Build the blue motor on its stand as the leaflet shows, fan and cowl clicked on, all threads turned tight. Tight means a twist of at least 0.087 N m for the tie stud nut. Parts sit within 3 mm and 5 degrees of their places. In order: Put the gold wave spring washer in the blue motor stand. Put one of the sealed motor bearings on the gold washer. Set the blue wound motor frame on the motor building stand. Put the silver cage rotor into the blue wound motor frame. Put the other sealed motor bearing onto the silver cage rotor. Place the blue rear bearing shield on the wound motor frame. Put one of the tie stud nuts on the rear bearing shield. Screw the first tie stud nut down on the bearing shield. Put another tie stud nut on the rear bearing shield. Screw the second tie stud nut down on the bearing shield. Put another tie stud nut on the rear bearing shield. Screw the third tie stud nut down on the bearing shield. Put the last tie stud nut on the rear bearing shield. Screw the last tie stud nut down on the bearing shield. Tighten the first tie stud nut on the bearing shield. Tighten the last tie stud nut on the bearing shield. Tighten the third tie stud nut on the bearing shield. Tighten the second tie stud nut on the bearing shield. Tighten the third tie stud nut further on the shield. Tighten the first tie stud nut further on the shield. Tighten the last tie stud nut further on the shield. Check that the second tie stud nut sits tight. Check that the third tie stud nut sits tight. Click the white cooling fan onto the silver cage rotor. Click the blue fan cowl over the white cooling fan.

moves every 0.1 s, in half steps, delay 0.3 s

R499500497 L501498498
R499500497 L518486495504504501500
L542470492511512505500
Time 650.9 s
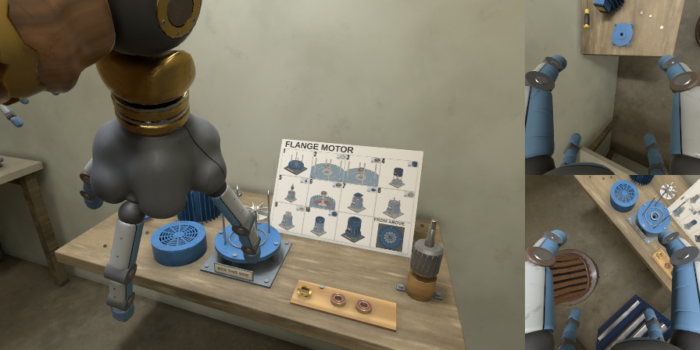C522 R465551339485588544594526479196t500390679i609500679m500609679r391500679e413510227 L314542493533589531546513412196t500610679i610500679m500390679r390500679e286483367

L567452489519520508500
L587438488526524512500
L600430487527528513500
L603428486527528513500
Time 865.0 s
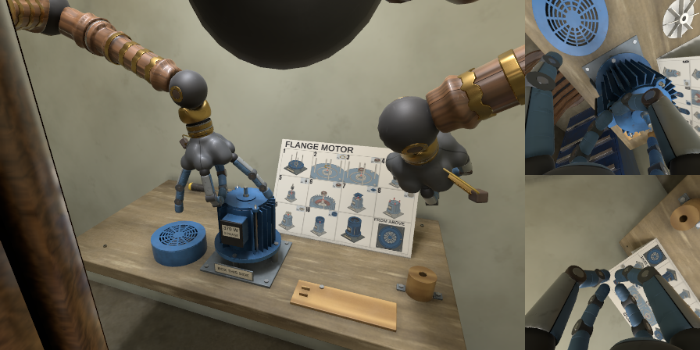C522 R586567406554557562417527548019t500481679i519500678m500519678r480500678e608466304 L469591431518598501516496599004t500512662i616500677m501488662r382500676e369477464

L499502497518604512500e565458495
L499500497522608510500
L499500497516578505500
L499500497506534502500
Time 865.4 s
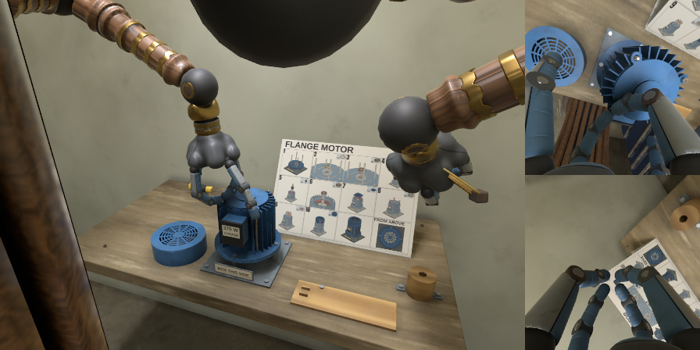C522 R586567406554557562417527548019t500481679i519500678m500519678r480500678e608466304 L469591431509600500576493565004t500511662i616500677m501488662r384500677e380467464

hold
hold
Lm498508495
Lt500498499m499504498
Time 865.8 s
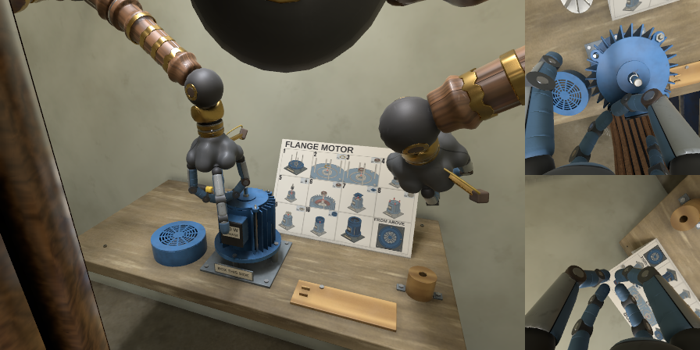C522 R586567406554557562417527548019t500481679i519500678m500519678r480500678e608466304 L469591431506600506599493513004t500511662i616500677m501487663r385500677e388460463

Lt500501500m500499500
L498502499498492499500
L498502499491452496500t500502500m500498500e482518505
L497500501483410493500t500503500m500497500
L496500502481394490500t500504500m499496500e445542507
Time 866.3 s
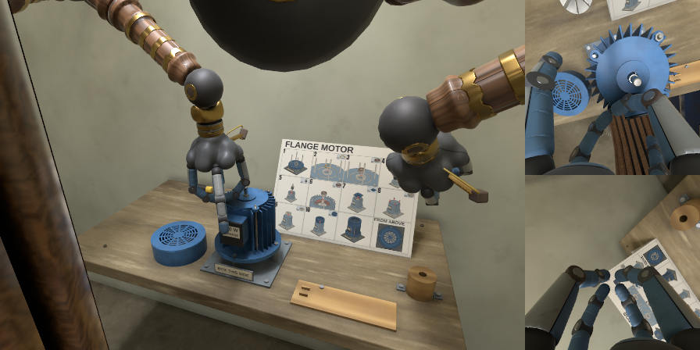C522 R586567406554557562417527548019t500481679i519500678m500519678r480500678e608466304 L469591431506600506599493513004t500511662i616500677m501487663r385500677e388460463

L493500500484398487500
L494498498487404487500t500502500i508500496m499499500r491500496
L495500497489410488500i517500490r481500490
L498500496492412490500t500501500i519500489r477500486e461546501
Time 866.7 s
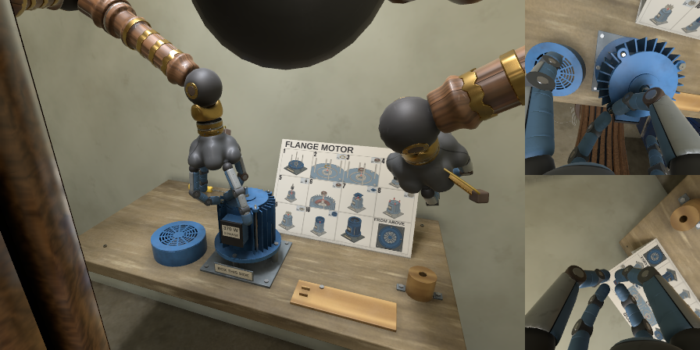C522 R586567406554557562417527548019t500481679i519500678m500519678r480500678e608466304 L469591431509600500576493564010t500514662i616500677m501484662r385500677e380466464

L498500496494414491500i516500489r481500487
L498500499496416492500t500501501i514500490
L497500498494414494500i510500492r493500494
L497500498495412497500e503556499
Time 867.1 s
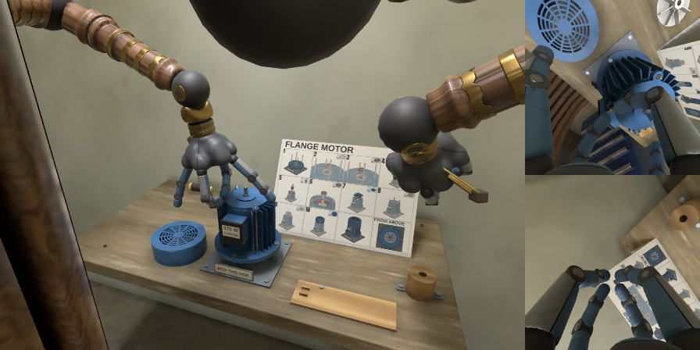C522 R585567406554557562417527548019t500481679i519500678m500519678r480500678e608466304 L469591431518598501516496599014t500516662i630500669m500483662r368500669e369477464

L499500497494410498500i502500498r497500497
L499500497490406501500i503500497
L501498498489404502500r496500496e517556499
L501498498487398501500
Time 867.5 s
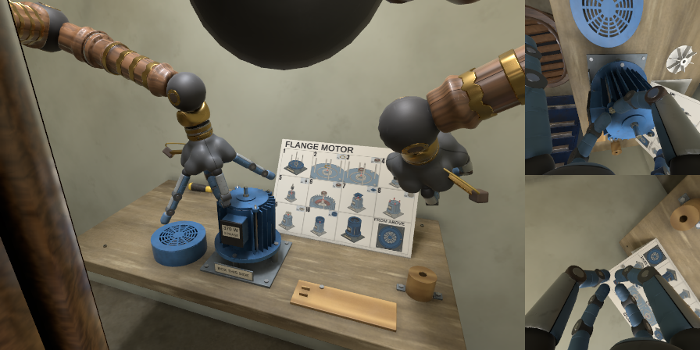C522 R586567406554557562417527548019t500481679i519500678m500519678r480500678e608466304 L469591431519598509452501588014t500517663i644500660m500483662r357500660e365489464

L498500499483392501500i504500496e506562492
L497500501479388498500
L496500502477386495500e480568480
L496500499479388491500
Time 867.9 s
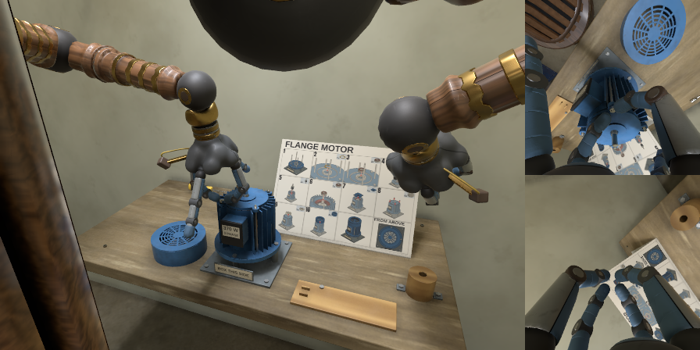C522 R586567406554557562417527548019t500481679i519500678m500519678r480500678e608466304 L469591431510599511406506532014t500517663i643500660m500483662r357500660e368502463

L496500499482390488500
L497500498483394486500m500500501e459574464
L496500499487396487500
L498500499489398488500
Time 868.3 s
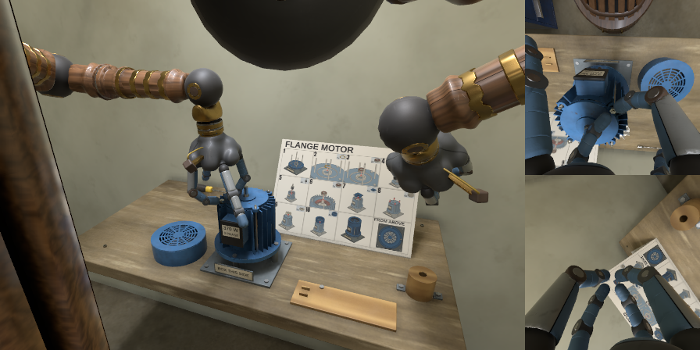C522 R586567406554557562417527548019t500481679i519500678m500519678r480500678e608466304 L469591431508600502414507449014t500517663i643500660m500483662r357500660e364517459

L498498496491400489500e483570460
L498500496494402491500
L498500499496402495500
L499500497495402497500e526566464
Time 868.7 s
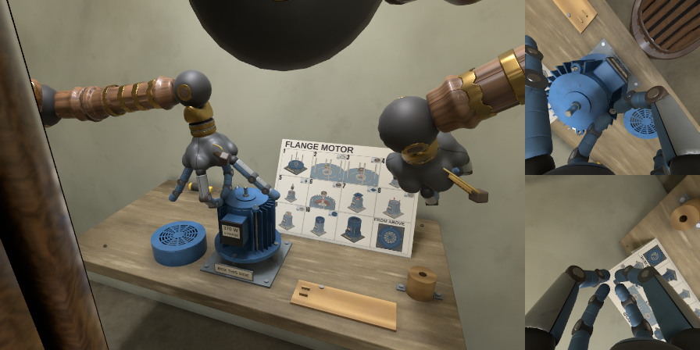C522 R586567406554557562417527548019t500481679i519500678m500519678r480500678e608466304 L469591431517599500478504402014t500517663i643500660m500483663r357500660e355534450

L498500496497430498500
L497498498500472500500
hold
hold
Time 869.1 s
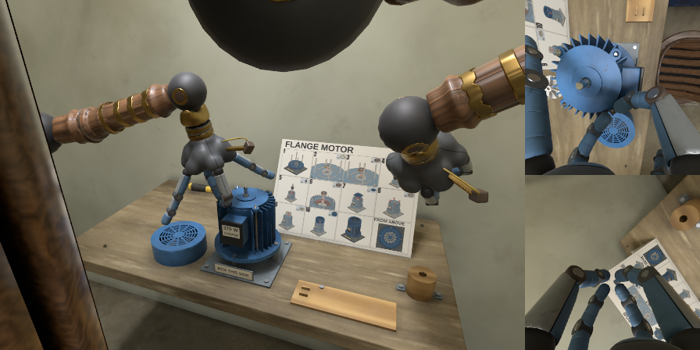C522 R586567406554557562417527548019t500481679i519500678m500519678r480500678e608466304 L469591431518598509551498414014t500517663i643500660m500483663r357500660e357549442

Lt500499500i503500498m500501500r497500497
Lt500495500m500505500
Lt500495500
Lt500495500m500506500
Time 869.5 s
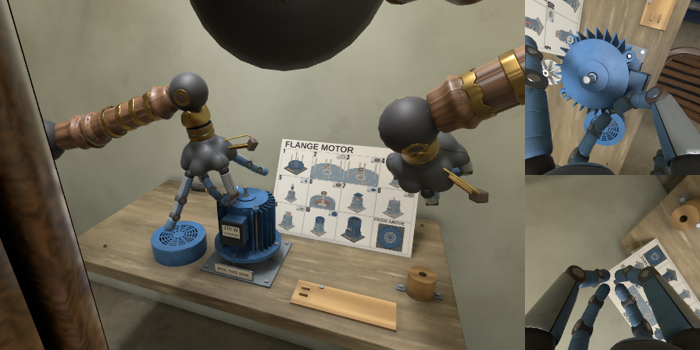C522 R586567406554557562417527548019t500481679i519500678m500519678r480500678e608466304 L469591431517598511561498421014t500517663i643500660m500483663r357500660e359552440

L498500499t500495500m500503500
L498500499500506500500t500499499m500502498
L498500499503540499500t500497497i497500503m500506495r498500498
L497502501506580502500i493500506r501500501e473442530
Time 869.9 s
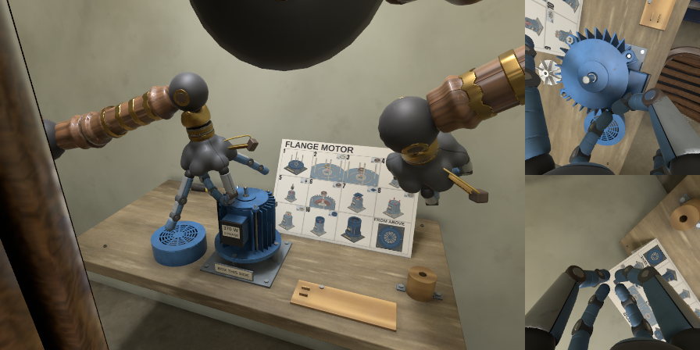C522 R586567406554557562417527548019t500481679i519500678m500519678r480500678e608466304 L469591431517598511561498421005t500512663i646500658m500487664r358500661e359551441

L497500501507598504500i492500506r502500502
L497500501506598506500t500498498i493500505r502500502e491426542
L499500502506600509500i493500505r502500502
L500500500508602510500i494500504
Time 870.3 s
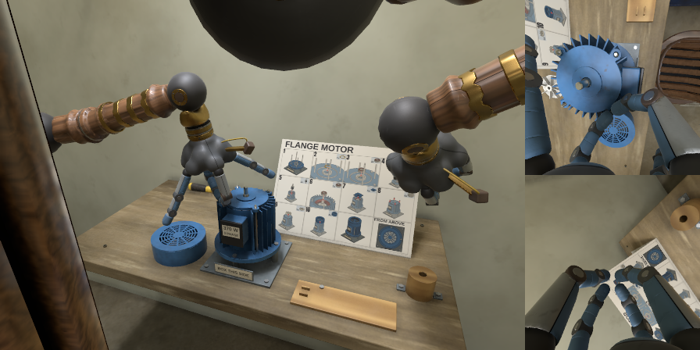C522 R586567406554557562417527548019t500481679i519500678m500519678r480500678e608466304 L469591431519598508534501406004t500511663i643500660m500487663r359500662e356545444

L500500500511602512500e533424541
L500500500514604514500t500496498i495500503r501500501
L501500498517608514500i495500504m500506496r503500502e548426536
L499500497519610510500t500495497i495500504r504500503
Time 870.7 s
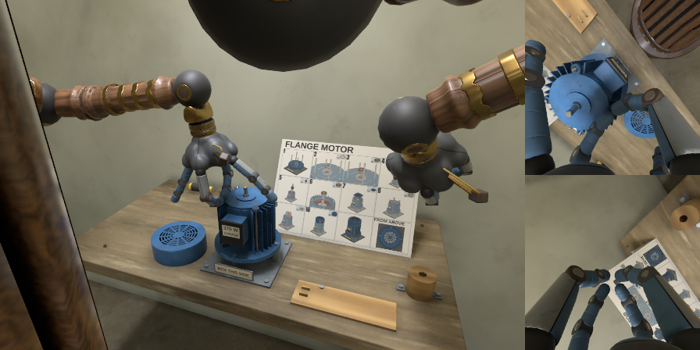C522 R586567406554557562417527548019t500481679i519500678m500519678r480500678e608466304 L469591431515599500459506409004t500512662i634500667m500488663r362500664e357530453

L499500497522612507500t500495496i493500504m500507495r504500503e534426525
L498500499522614503500t500494496i494500503m500508495r502500501
L498500499521612502500i494500503r502500501e508436513
L498502499517606499500i493500503
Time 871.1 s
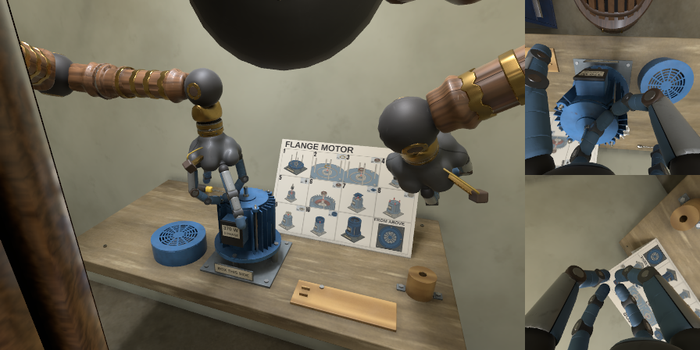C522 R586567406554557562417527548019t500481679i519500678m500519678r480500678e608466304 L469591430506600504406507468004t500512663i629500671m500489663r366500668e366513461

L498502499516602498500e492442504
L497502501511598498500
L497502501507592500500t500494495i498500501r496500497
L499502502506590502500e497442501
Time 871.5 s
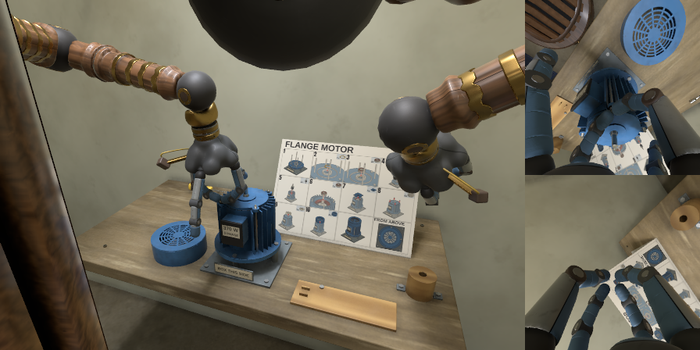C522 R585567406554557562417527548019t500481679i519500678m500519678r480500678e608466304 L469591431512599512414504550004t500512663i621500675m501489663r374500673e368498464

L500502500505588503500
L500502500506584506500
L500502500506584506500
L500502500507586507500e540446500
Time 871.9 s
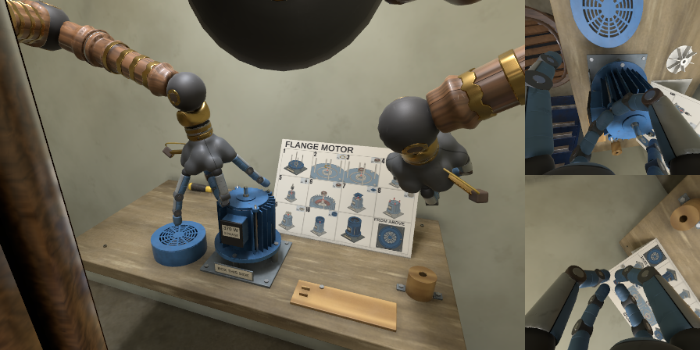C522 R586567406554557562417527548019t500481679i519500678m500519678r480500678e608466304 L469591431519598507468499595004t500512663i617500676m501489662r376500674e366485464

L502502501509588511500
L502502501511592512500
L501502498514596512500
L501502498518602509500e561462495
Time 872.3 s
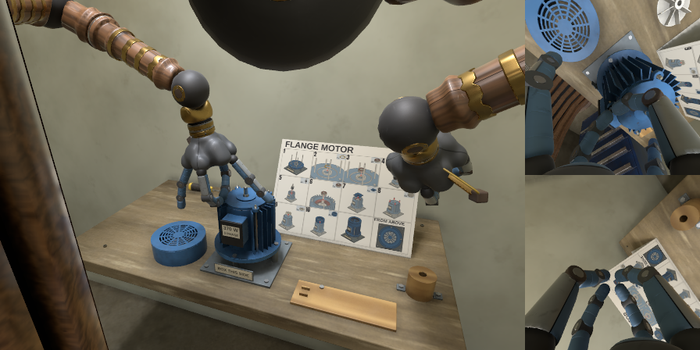C522 R585567406554557562417527548019t500481679i519500678m500519678r480500678e608466304 L469591430516599500532495594004t500512663i616500676m501489662r377500674e372473464

L501502498521608509500
L501502498517580507500
L501502498508534503500
hold
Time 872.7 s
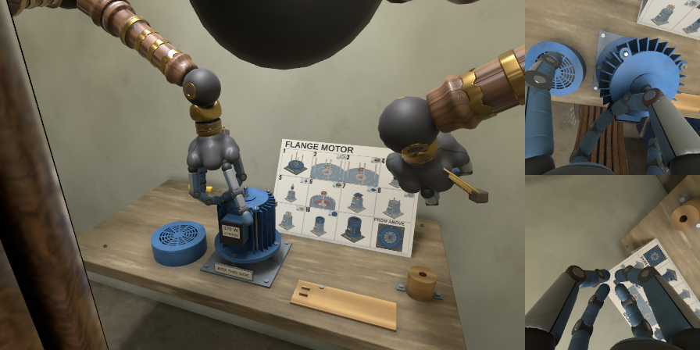C522 R586567406554557562417527548019t500481679i519500678m500519678r480500678e608466304 L469591431508600502588493548004t500512662i616500676m501488663r377500675e384463464

hold
L497500501500500500500
hold
L498500499
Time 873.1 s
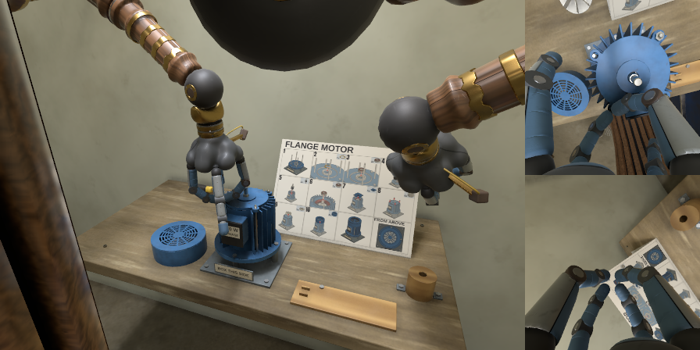C522 R586567406554557562417527548019t500481679i519500678m500519678r480500678e608466304 L469591431506600507599493513004t500511662i616500676m501488663r377500675e389459463

hold
L497498498500500500500
hold
L498500499
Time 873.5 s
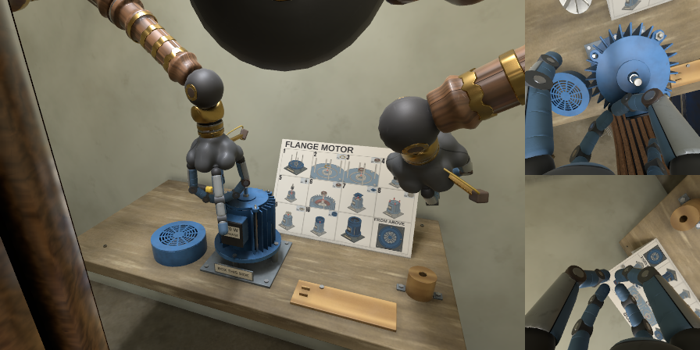C522 R586567406554557562417527548019t500481679i519500678m500519678r480500678e608466304 L469591431505600506599494512004t500511662i616500676m500488663r377500675e389459463

hold
Lt500495496i499500501m499507495r494500497
Lt500498499i499500500m499503498r498500499
L499502497501498498500t500501500i500500499m500499500r501500500
Li501500500
L498502499498496499500t500503500i501500500m500498500r502500501
L498502499491462496500t500503500m500497500
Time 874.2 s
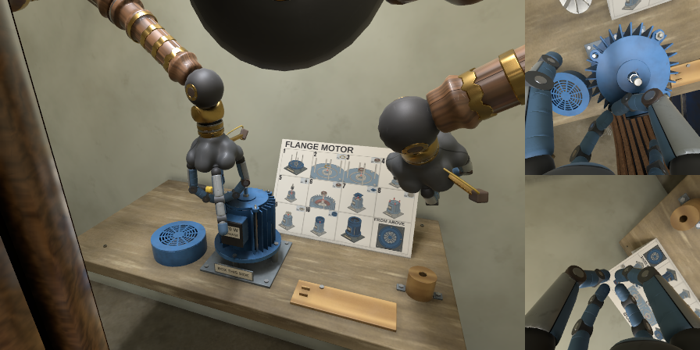C522 R586567406554557562417527548019t500481679i519500678m500519678r480500678e608466304 L469591431505600506599494512004t500511663i616500677m500488663r374500673e389459463

L498500499484418492500t500504500i505500498m500495501r496500498e462534506
L497500501482398491500r496500498
L494500501483398489500i504500498
L496500499484404487500i511500493r492500494e443546503
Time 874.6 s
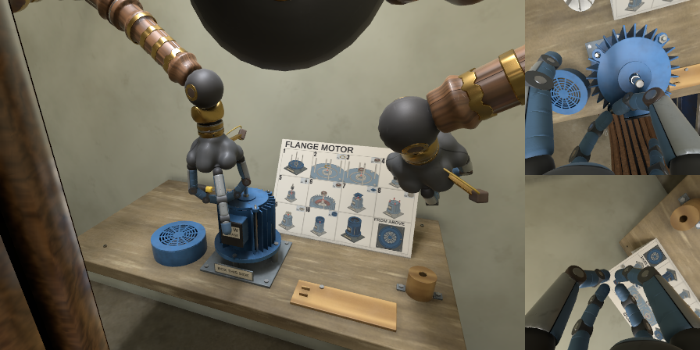C522 R586567406554557562417527548019t500481679i519500678m500519678r480500678e608466304 L469591430506600505597493525008t500514662i617500676m501486663r376500674e387461463

L497500498489410488500i516500490r487500491
L497500498491412489500i516500489m499500499r490500493
L497498498494414491500i513500491
L497500498496416492500i510500492r495500496
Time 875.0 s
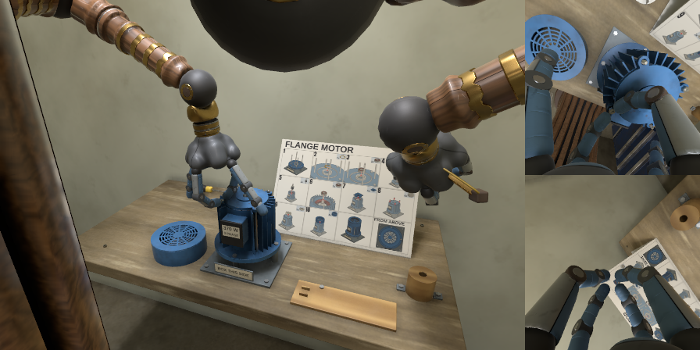C522 R586567406554557562417527548019t500481679i519500678m500519678r480500678e608466304 L469591431513599499552494585014t500517662i623500673m501483663r371500671e375470464

L498500496494416494500r493500494e486550500
L498500496495414497500i504500497r493500494
L499498497495412497500
L499500497494408498500r497500497
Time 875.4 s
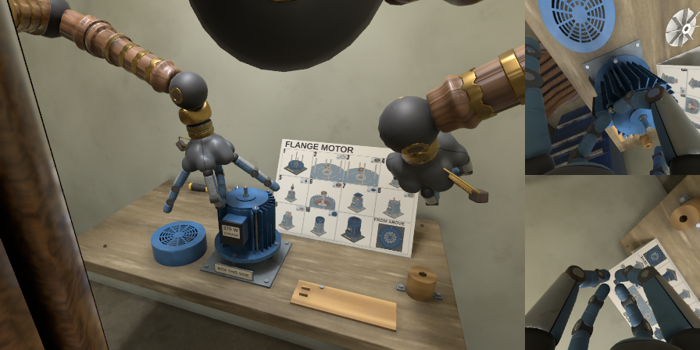C522 R586567406554557562417527548019t500481679i519500678m500519678r480500678e608466304 L469591431519598504489498599014t500517662i642500661m500483663r361500664e367481464

L498500499490404501500e518558498
L499500497486398503500
L500498500483394501500r497500497e509558494
L498500499481392500500
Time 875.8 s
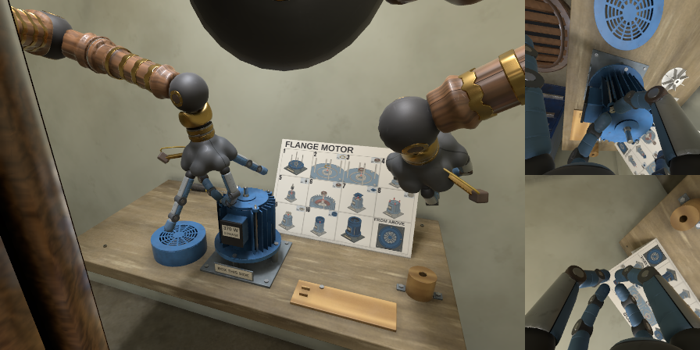C522 R586567406554557562417527548019t500481679i519500678m500519678r480500678e608466304 L469591431516598512429503571014t500517662i646500658m500483663r355500658e367494464

L497500501479392496500
L497500501478392493500e469570477
L496500499481392490500
L496500502483392489500m499499501r496500496e459572468
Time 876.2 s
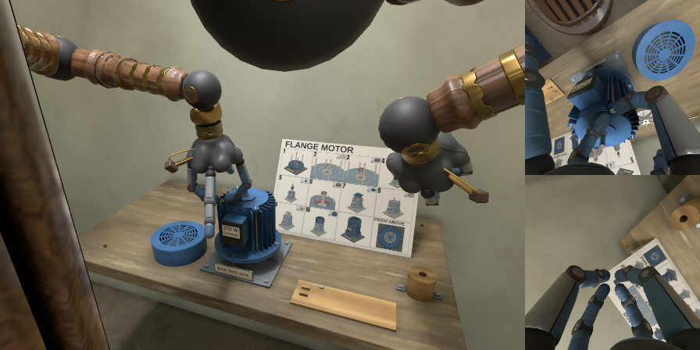C522 R586567406554557562417527548019t500481679i519500678m500519678r480500678e608466304 L469591431507599508400507498014t500517662i646500658m500483663r357500660e368507462

L496500499484396487500
L497500498489428491500
L498500499496470495500
hold
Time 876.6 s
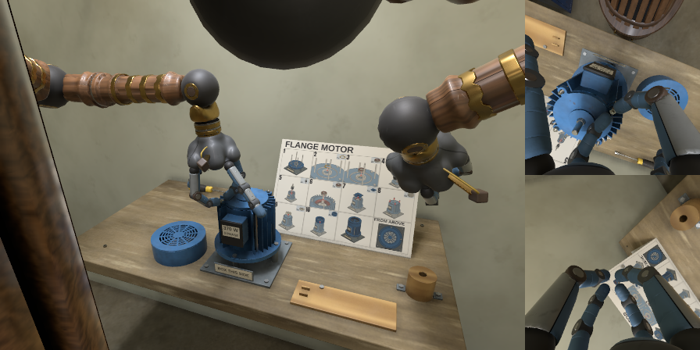C522 R585567406554557562417527548019t500481679i519500678m500519678r480500678e608466304 L469591431511599499435507424014t500517662i646500658m500483662r357500660e360523456

L498498499
Lt500499500m500501500r497500497
Lt500496500m500505500
Lt500496500
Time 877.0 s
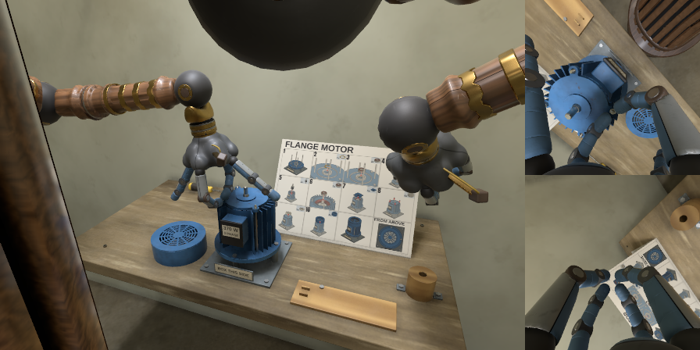C522 R586567406554557562417527548019t500481679i519500678m500519678r480500678e608466304 L469591431516599499464505407014t500517662i646500658m500483663r357500660e356531452

Lt500495501m500505500
Lt500495501m500505500
Lt500501500m500502500
Lt500499498m500504497r497500497
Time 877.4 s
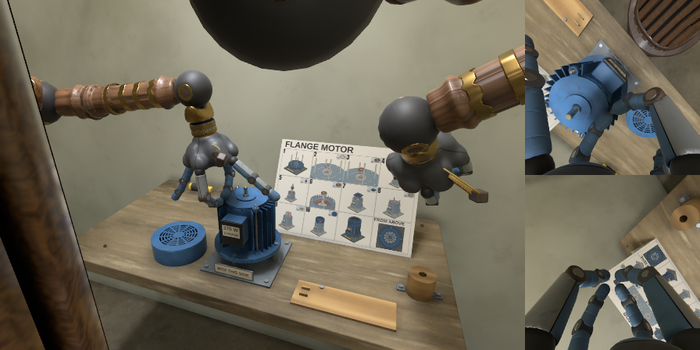C522 R586567406554557562417527548019t500481679i519500678m500519678r480500678e608466304 L469591431516599499463505407007t500513663i646500658m500487663r358500661e356531452

L498500499505532503500t500497496i497500503m500506494r500500499e515470517
L498500499511574509500i495500505m500505495r502500501
L498500499516600513500i494500505m500505497r502500501
L499500497518608512500t500496498i494500505m500505497r501500500e547426534
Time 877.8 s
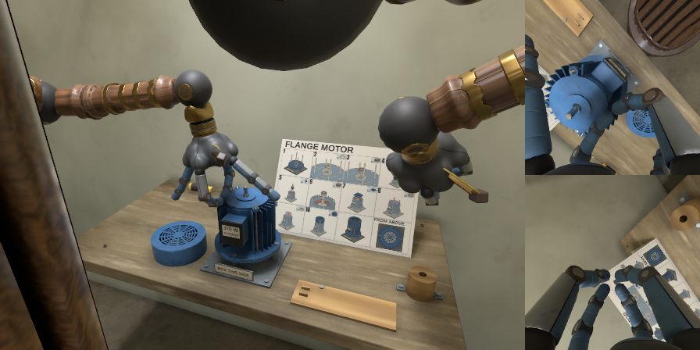C522 R586567406554557562417527548019t500481679i519500678m500519678r480500678e608466304 L469591431515599499460505408005t500512663i646500658m500488663r358500662e356530452

L499500497519608510500t500495497i495500504m500506496r499500500
L498500499522608507500i497500502m500507496r499500499e535428523
L498500499522608503500t500494496i497500502m500508495r501500500
L497500498521610502500i497500502r505500503e508434513
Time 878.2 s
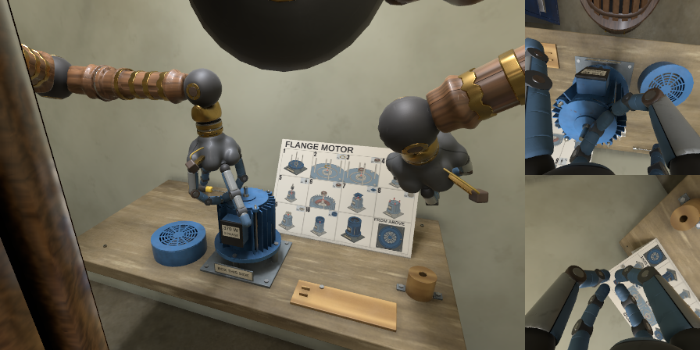C522 R586567406554557562417527548019t500481679i519500678m500519678r480500678e608466304 L469591430507600503408508461004t500512663i637500665m500489662r367500668e364516460

L497500498517606499500i499500501m499508494r508500505
L497502501513602499500t500493495i499500500r508500505e488442504
L497502501510598499500r508500505
L497500501507592500500
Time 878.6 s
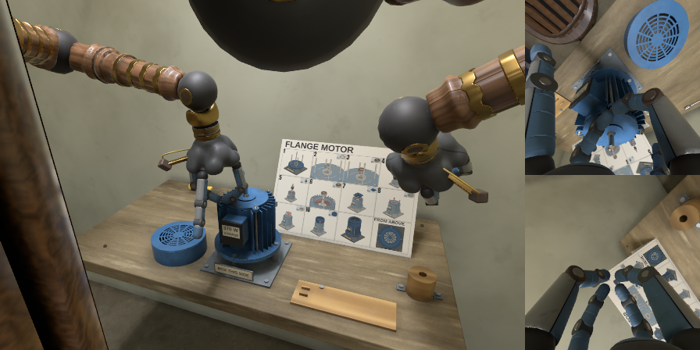C522 R586567406554557562417527548019t500481679i519500678m500519678r480500678e608466304 L469591431511599512410505543004t500512663i629500671m500489663r369500669e369501464

L499500502506588502500i495500503r505500502e497442501
L499502502505586503500i492500504
L500502500504584505500
L500502500506584506500i495500502r504500502e528444502
